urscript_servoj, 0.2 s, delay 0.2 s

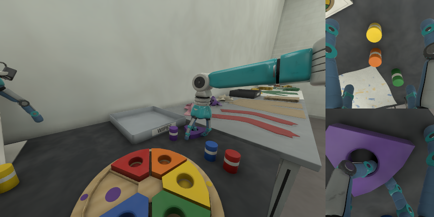R joints 77 33 -74 58 84 -81 -171, 586 -192 15, 0 0 -100, -86 -51 0, 17, tips 0 -15 123, 76 0 121, 0 16 122, -76 0 121. L joints 90 85 -86 123 -79 78 22, 381 324 148, -1 0 -100, 84 -54 -1, 126, tips 0 73 123, 73 0 123, 0 -72 123, -72 0 123. Torso joints 402. Base. Camera 171 -6 242, 96 -6 -27, -7 -100 0
servoj([1.3365, 0.5696, -1.2832, 1.0044, 1.4684, -1.4130, -2.9896]) # right
rq_move(220) # right
set_thumb([0.000, -0.015, 0.123]) # right
set_index([0.076, 0.000, 0.121]) # right
set_middle([0.000, 0.016, 0.122]) # right
set_ring([-0.076, 0.000, 0.121]) # right
servoj([1.5789, 1.4814, -1.5055, 2.1480, -1.3757, 1.3645, 0.3854]) # left
rq_move(0) # left
set_thumb([0.000, 0.073, 0.123]) # left
set_index([0.073, 0.000, 0.123]) # left
set_middle([0.000, -0.072, 0.123]) # left
set_ring([-0.072, 0.000, 0.123]) # left
set_torso([0.402])
set_base([0.000, 0.000, 0.0000])

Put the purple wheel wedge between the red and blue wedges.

servoj([1.3520, 0.5823, -1.2739, 1.0212, 1.4755, -1.4349, -2.9827]) # right
rq_move(249) # right
set_thumb([0.000, -0.007, 0.118]) # right
set_index([0.077, 0.000, 0.121]) # right
set_middle([0.000, 0.004, 0.116]) # right
set_ring([-0.077, 0.000, 0.121]) # right
set_index([0.072, 0.000, 0.123]) # left
set_ring([-0.073, 0.000, 0.123]) # left
set_base([0.000, 0.000, 0.0001])
